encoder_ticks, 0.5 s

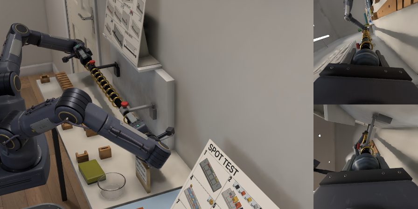R joints 43 44 9 73 49 109 121, 465 -309 147, -2 100 1, 35 1 -94, 59. L joints 65 52 49 73 27 97 -45, 459 318 148, 1 -100 -1, 38 1 -92, 59. Torso joints 405. Base. Camera 32 -1609 954, 33 82 -47, 92 -38 -2
2537,2552,2152,2873,2600,3289,3429,59,2791,2635,2605,2884,2355,3152,1531,59,405,0,0,2048

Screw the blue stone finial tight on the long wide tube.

2518,2547,2119,2877,2615,3295,3596,70,2809,2655,2649,2884,2329,3141,1361,70,405,0,0,2048
